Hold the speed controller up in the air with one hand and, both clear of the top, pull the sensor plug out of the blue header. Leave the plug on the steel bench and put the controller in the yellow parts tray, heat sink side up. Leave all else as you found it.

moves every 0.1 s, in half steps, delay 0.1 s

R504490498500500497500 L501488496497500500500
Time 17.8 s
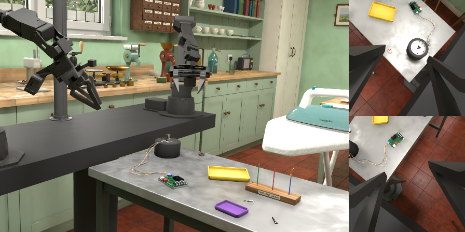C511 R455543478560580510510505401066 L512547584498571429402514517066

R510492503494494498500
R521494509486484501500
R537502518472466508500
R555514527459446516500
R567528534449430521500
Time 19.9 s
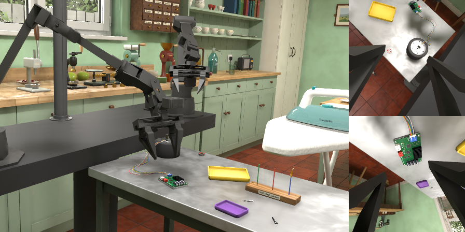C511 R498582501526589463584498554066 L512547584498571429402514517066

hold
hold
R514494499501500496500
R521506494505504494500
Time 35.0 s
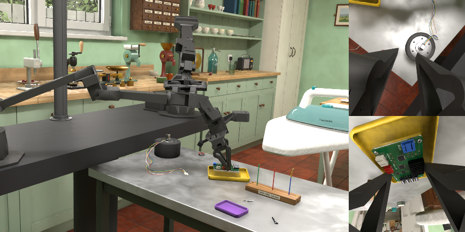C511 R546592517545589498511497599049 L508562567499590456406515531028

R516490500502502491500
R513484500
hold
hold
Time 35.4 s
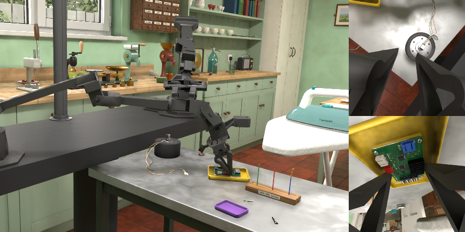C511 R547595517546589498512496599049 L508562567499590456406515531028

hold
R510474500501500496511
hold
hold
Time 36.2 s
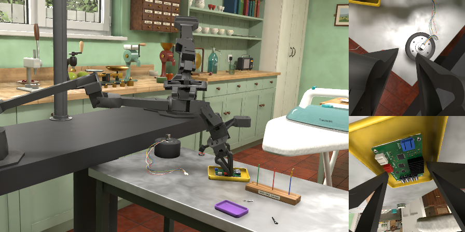C511 R547595517546589498512496599060 L508562567499590456406515531028

R517360498
R499356494
R475356490503500490500
R452354486506498489500
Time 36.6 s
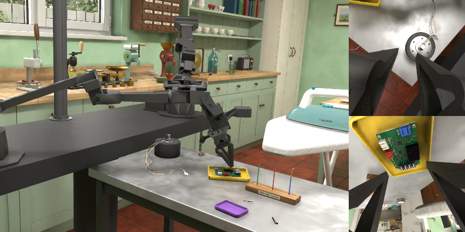C511 R546586517545589499511496599060 L508562567499590456406515531028

R423362484508498491500
R399378482507498495500
R383386479507498498500
R382388481507496498500
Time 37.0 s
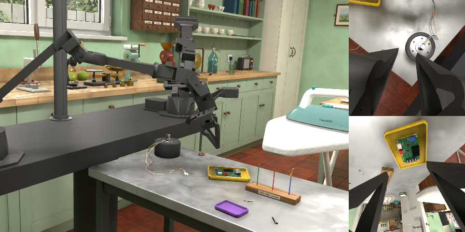C511 R533572514545590501510493599060 L508562567499590456406515531028

R399400482
R425416485505498494500
R455436489
hold
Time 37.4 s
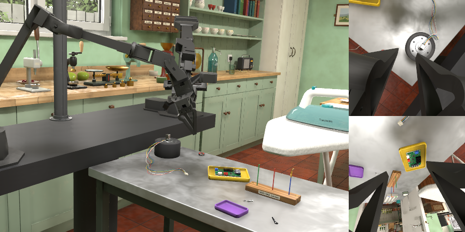C511 R517563512542591504509491599060 L508562567499590456406515531028

R495456496
hold
hold
hold
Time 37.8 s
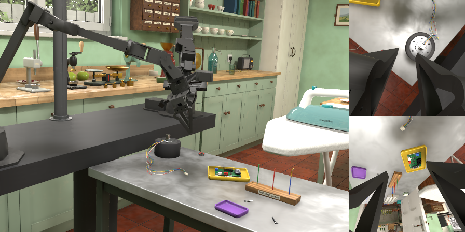C511 R515562512542591504509491599060 L508562567499590456406515531028

hold
hold
hold
hold
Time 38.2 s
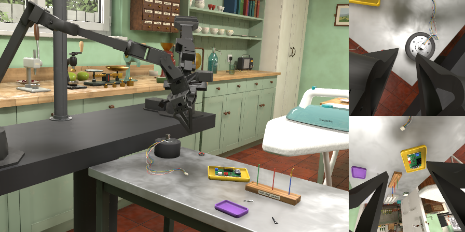C511 R515562512542591504509491599060 L508562567499590456406515531028

hold
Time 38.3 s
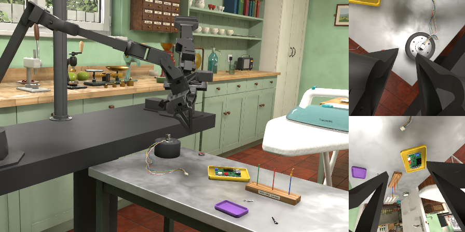C511 R515562512542591504509491599060 L508562567499590456406515531028

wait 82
R506460499
hold
hold
hold
hold
hold
hold
hold
hold
hold
hold
hold
hold
hold
hold
hold
hold
hold
hold
hold
hold
hold
hold
hold
hold
hold
hold
hold
hold
hold
hold
hold
hold
hold
hold
hold
hold
hold
hold
hold
hold
hold
hold
hold
hold
hold
hold
hold
hold
hold
hold
hold
hold
hold
hold
hold
hold
hold
hold
hold
hold
done
